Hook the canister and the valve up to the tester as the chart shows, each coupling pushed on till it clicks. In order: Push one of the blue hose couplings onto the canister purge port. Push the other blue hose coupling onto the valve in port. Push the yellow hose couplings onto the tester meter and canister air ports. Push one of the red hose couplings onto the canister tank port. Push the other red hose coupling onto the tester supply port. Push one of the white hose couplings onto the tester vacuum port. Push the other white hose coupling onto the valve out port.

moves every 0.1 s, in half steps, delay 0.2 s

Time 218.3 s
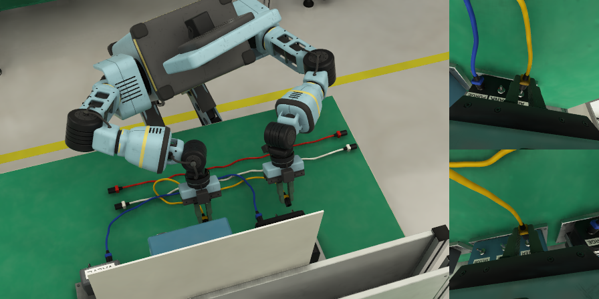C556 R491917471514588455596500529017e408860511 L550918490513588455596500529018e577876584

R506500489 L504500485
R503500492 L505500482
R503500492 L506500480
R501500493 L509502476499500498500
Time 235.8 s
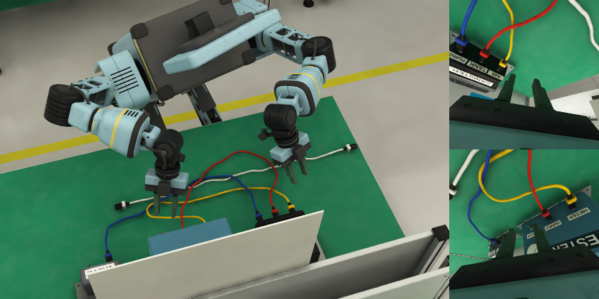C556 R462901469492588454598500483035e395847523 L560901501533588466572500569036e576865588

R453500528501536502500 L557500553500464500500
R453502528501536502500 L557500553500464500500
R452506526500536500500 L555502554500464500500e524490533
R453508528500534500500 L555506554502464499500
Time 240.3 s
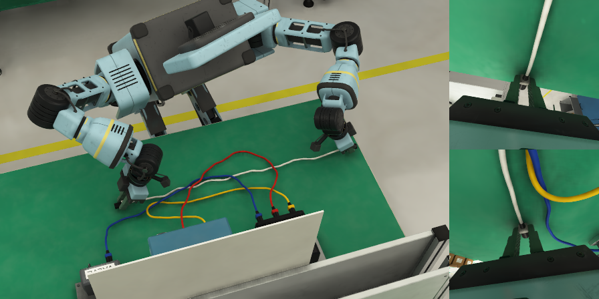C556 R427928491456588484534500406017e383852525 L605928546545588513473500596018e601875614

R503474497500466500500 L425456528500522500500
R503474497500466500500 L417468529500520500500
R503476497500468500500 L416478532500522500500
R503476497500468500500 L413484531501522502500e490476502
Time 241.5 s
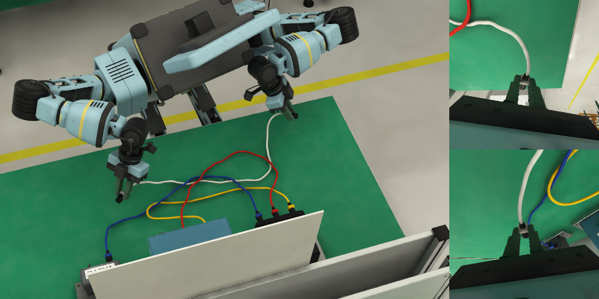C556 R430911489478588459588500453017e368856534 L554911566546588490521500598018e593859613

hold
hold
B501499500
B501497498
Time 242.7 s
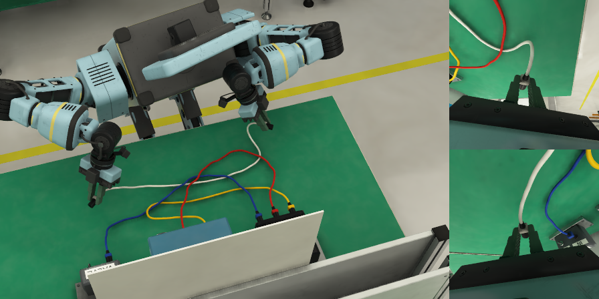C556 R407911484476588460585500448017e351857534 L535911553544588486531500595018e581859598

B500466473
B501467474
B501469476
B500473478
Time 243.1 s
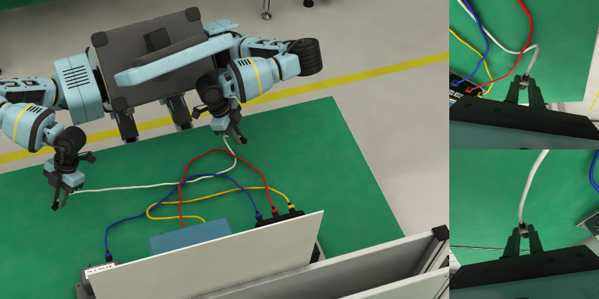C556 R381911481473588462581500441017e329857536 L514911539543588482539500592018e564859580

B500477481
B500482486
B500488491
B500494495
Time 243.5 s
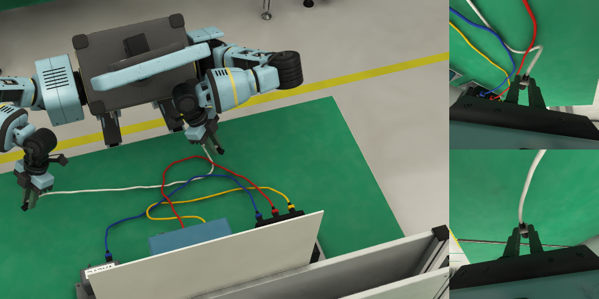C556 R361911481470588464577500436017e312857539 L497911530542588479544500590018e549859567

hold
hold
hold
hold
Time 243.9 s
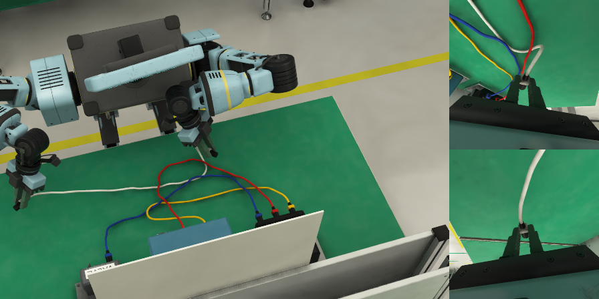C556 R357911481470588464576500435017e307857540 L494911528542588479545500589018e544859564

hold
R518486492500490500500 L485486482500508500500
R538474483500478500500 L470474459500516500500
R556474474500470500500 L457474438500522500500
R568480467500466500500 L445482426500528500500
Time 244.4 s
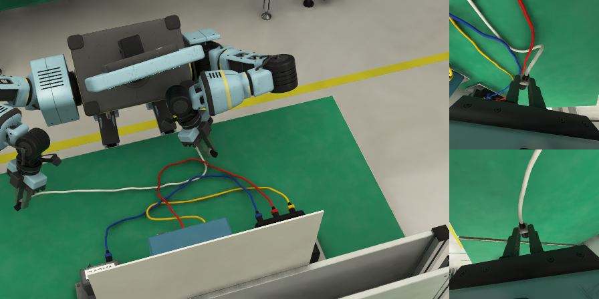C556 R359910480471588463578500437017e308856540 L493910527541588478548500588018e544859563

R576484464500464500500 L440486420500530500500
R579488462499464498500 L441488419500530500500e448498462
R580492464499464498500 L441492419498528501500
R578496463500462500500 L441496417498528501500
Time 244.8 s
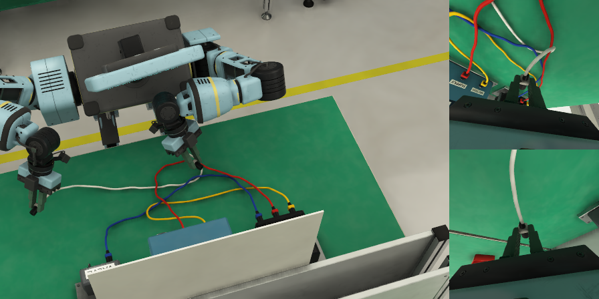C556 R373905474480588458591501459017e317849535 L481905511536589471564499577018e534859554

R577500461500462500500 L442502416498530501500
R577506461499464498500 L444508416498530501500
R574516460499464498500e535516456 L446514415498530501500
R571524459499464498500e529534447 L449522416500530500500
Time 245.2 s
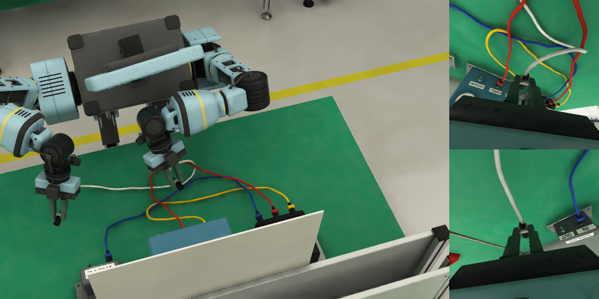C556 R391904465493588454599501486017e327846527 L468904493529589464579499561018e522860546

R562538459499462498500e524540452 L455536419500530500500
R551548462500464500500e521536460 L464550426498528501500
R533546472498472501500 L480552446497522499500
R518536481499480498500 L494544468497516499500
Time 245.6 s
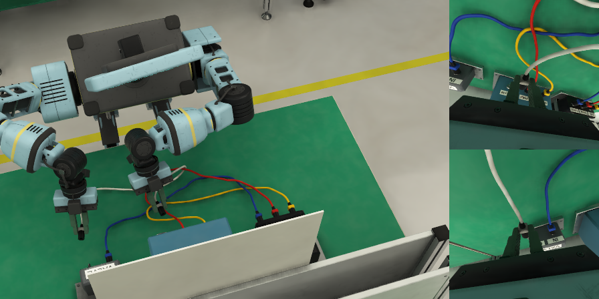C556 R408911455508589454598500517017e336853515 L456911473519589458592500539018e510869537

R505520491499488498500 L498524486498510501500
L500508496
hold
hold
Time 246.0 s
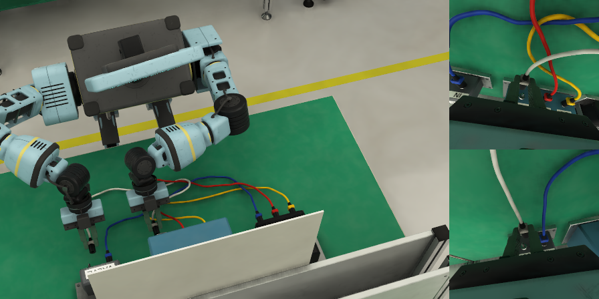C556 R411918451514588455595500530017e336856513 L454918466514588455596500530018e509873536

hold
hold
R500500500 L501500502
hold
L501500502
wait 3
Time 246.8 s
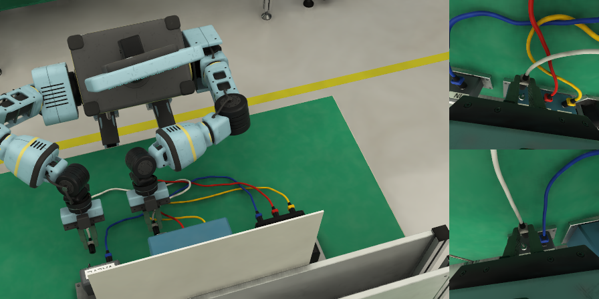C556 R411918451514588455595500530017e336856513 L454918467514588455596500530018e510873536

R494498487 L509498491
R490496474 L518498481
R490496467 L521498478
R494496468 L519498478
R499496474 L512500479
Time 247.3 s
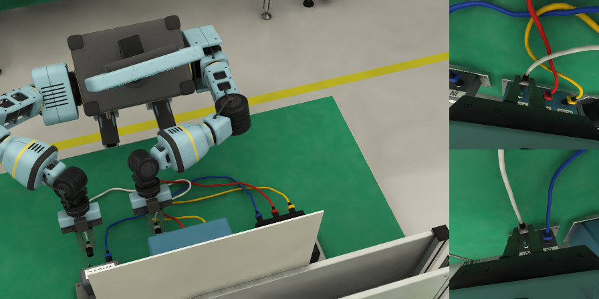C556 R410917448514588455595500530017e336857512 L457918464514588455595500530018e510873536

R504498480 L509502481
R504500485 L505500482
R503500488 L504500485
R504500489 L506500484
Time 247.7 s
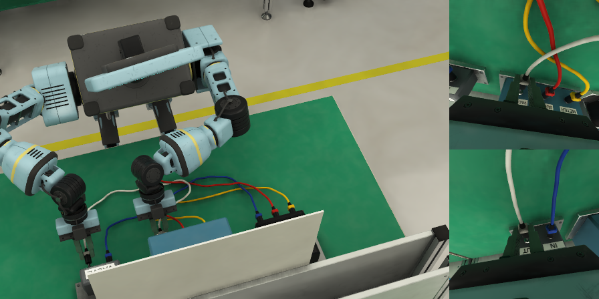C556 R410916442514588455595500530017e338858511 L460918460514588455595500530018e510874536

R503500492e505510491 L507500481
Re501512493 L512500477
R499500498500502500500 L514500472
L519500469497498497500
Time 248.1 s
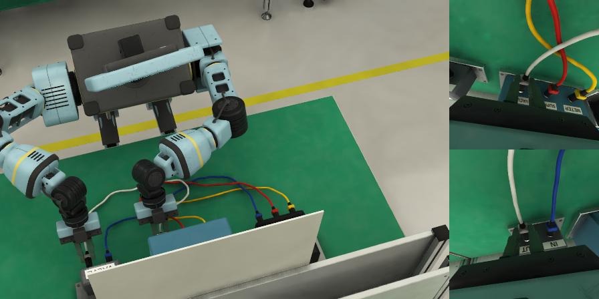C556 R410916441514588455595500530017e339859509 L460918457514588455596500529018e508875535

L521500469
R500502496
L520502471
hold
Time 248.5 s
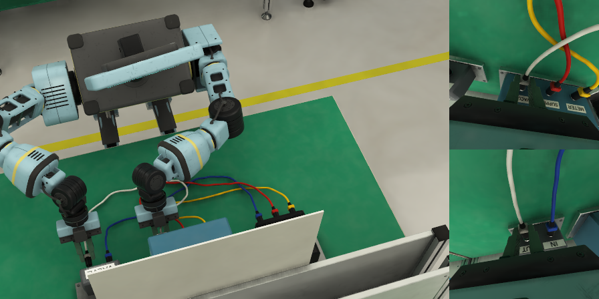C556 R410916441514588455596500529017e339859509 L461917454513589457596499529018e506876534

hold
R503502488 L517502479
R506502480 L514502483
R507502473e510512489 L513502485
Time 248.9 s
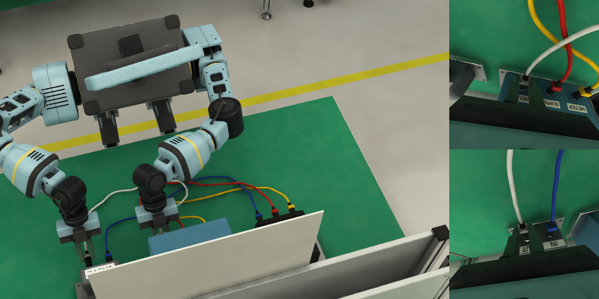C556 R410916441514588455596500530017e339859509 L461917454513589457596500529018e505876534

R507500468496500500500e509516487 L510500489
R508500465e508518488
R509500461e509518487
R507500466e506510493
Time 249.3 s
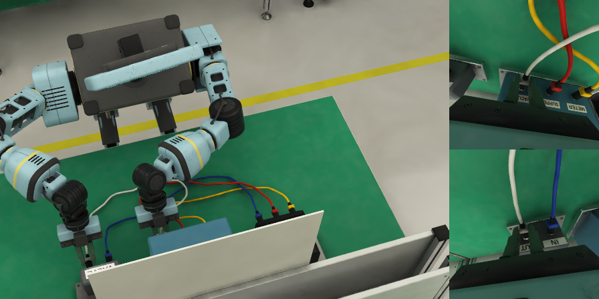C556 R411916438514589456595500530017e341861507 L461918454514588455596500529018e506876534

Re505502498 L508500490
hold
hold
R502500486 L505500496498498501500
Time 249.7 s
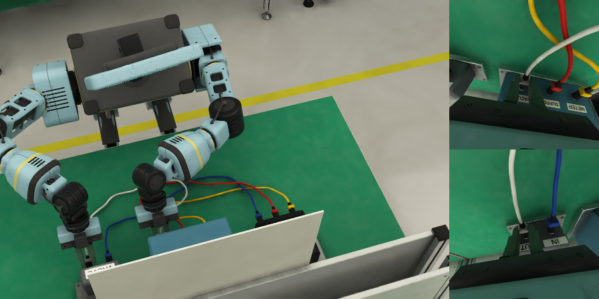C556 R411916437513590457595500530017e342863506 L461918454514588455596500529018e506876534

R500500500495500498500 L501498502500498500500
R499500503 L499498503
L501498502500498500500
hold
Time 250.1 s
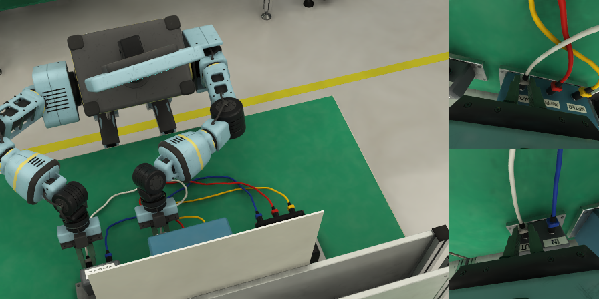C556 R411916437514589456595500530017e341863506 L461918454514588455596500529018e507876534

hold
hold
R501500502500500500518 L501498502500498500518
hold
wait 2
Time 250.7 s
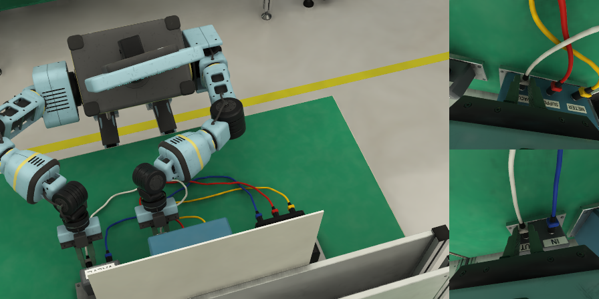C556 R411917437514589456595500530023e341863507 L461918454514588455596500530020e507876534

R498496501 L499498503
R493474510 L499476512
R488450523 L497450523
R478432539 L497430543
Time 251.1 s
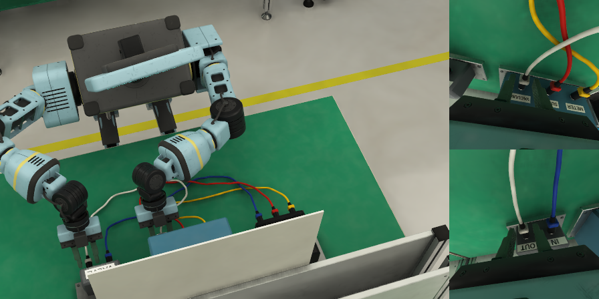C556 R411916438514589456595500530035e340862507 L461917454514588455595500530036e507875534

R467428548 L499426560
R458430557 L502430572
R455438560 L503438573
R461454550500500500500 L504452562
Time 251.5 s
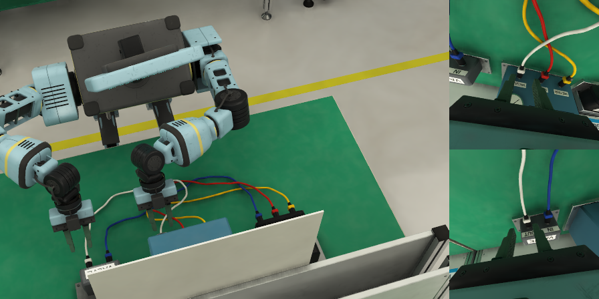C556 R406903445514588455595500530035e334857513 L461904463514588455595500530036e510867538

R472470535e468502521 L503468545e519472522
R486486517e484504509 L502486523
Re496502502 L501496506
hold
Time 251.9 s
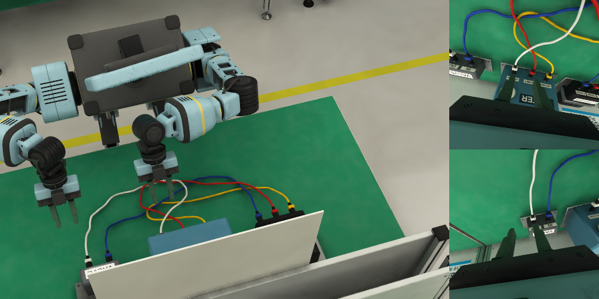C556 R398892456514588455595500530035e325856520 L461893477514588455595500530036e516860544

hold
R498500501
hold
hold
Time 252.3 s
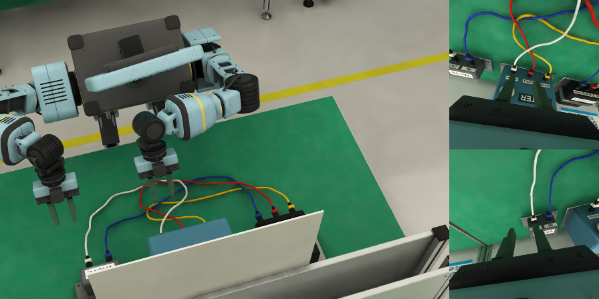C556 R398891457514588455595500530035e324856521 L462892478514588455595500530036e516859544

hold
hold
hold
hold
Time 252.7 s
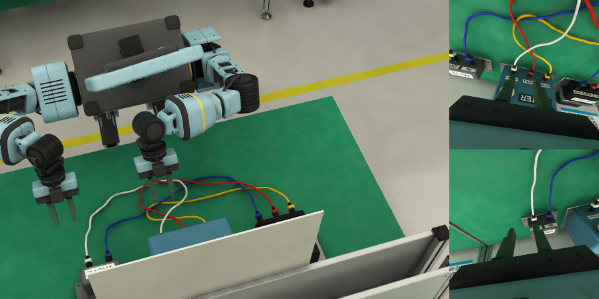C556 R397891457514588456595500530035e324856521 L461892478514588456595500530036e516859544

hold
hold
hold
hold
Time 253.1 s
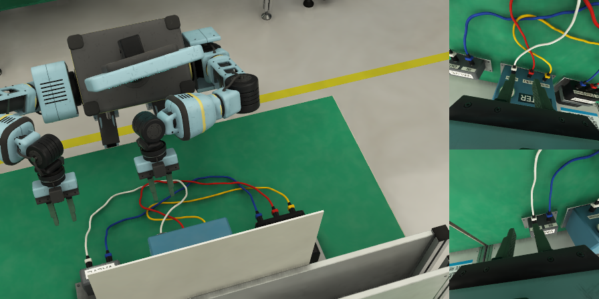C556 R397891457514588455595500530035e324856521 L461892478514588456595500530036e516859544

done
